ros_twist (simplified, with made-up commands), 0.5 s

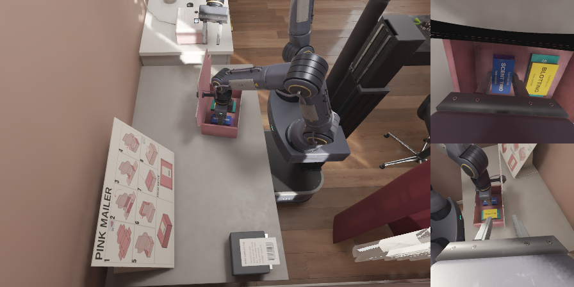R 461 -144 258, 13 70 -70, 98 -18 0, 44. L 425 72 30, 0 1 -100, -18 -98 -1, 44. Base. Camera 484 699 878, -3 -51 -86, -100 4 1

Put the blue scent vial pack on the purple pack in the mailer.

right_twist: {linear: {x: 0.000, y: 0.000, z: 0.000}, angular: {x: 0.00, y: 0.00, z: 0.00}}
right_gripper: {position: 0.044}
left_twist: {linear: {x: 0.001, y: 0.001, z: 0.000}, angular: {x: 0.00, y: 0.00, z: 0.00}}
left_gripper: {position: 0.057}
cmd_vel: {linear: {x: 0.000, y: 0.000}, angular: {z: 0.000}}
